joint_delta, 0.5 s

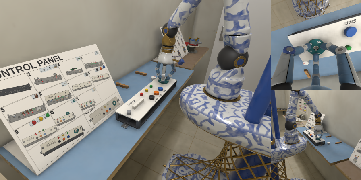R joints -35 9 -40 139 11 34 -57, 349 -10 67, 0 0 -100, 71 70 0, 30, tips 0 -24 146, 20 12 145, -19 11 146. Torso joints 527. Base. Camera 72 783 433, 44 -76 -48, -86 -51 3

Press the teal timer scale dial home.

R510515507503520487480509t500497501i504502502m495502502 T499 B500500500
